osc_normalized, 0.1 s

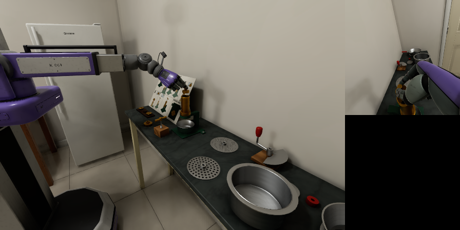R 801 -33 258, 73 17 -66, 23 -97 0, 0, tips 15 37 122, 16 60 122, 7 32 71, -8 28 65, -17 31 56. Base. Camera 594 -784 447, 17 90 -40, 98 -20 -3

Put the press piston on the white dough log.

[-0.001, 0.000, -0.010, 0.013, -0.004, -0.007, 1.00, 0.000, 0.000, 0.000, 0.000, 0.000, 0.000, 0.000, 0.000, 0.000, 0.000, 0.000, 0.000, 0.000, 0.000, 0.000, 0.000, 0.000, 0.000]
